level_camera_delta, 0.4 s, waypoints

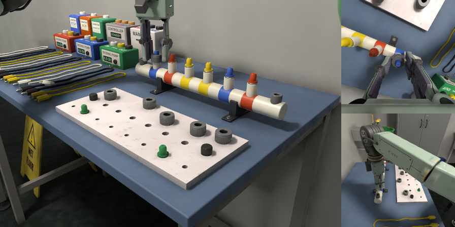R -41 203 799, 0 100 0, -92 0 38, 36. Base. Camera 1099, -1 43 90, 100 2 0

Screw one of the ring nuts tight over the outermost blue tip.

R500500501500396500500 B500499500
